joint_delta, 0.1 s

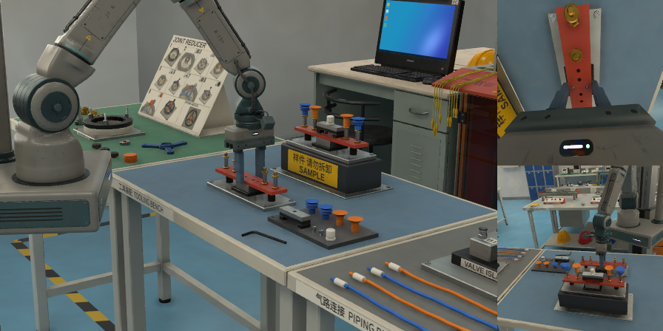R joints -30 35 -17 115 17 32 61, 500 122 48, 0 -1 -100, -87 -49 0, 44. Torso joints 506. Base. Camera 357 -1750 591, 7 96 -27, 100 -8 0

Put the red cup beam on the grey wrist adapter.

R499500499501499499500512 B500500500
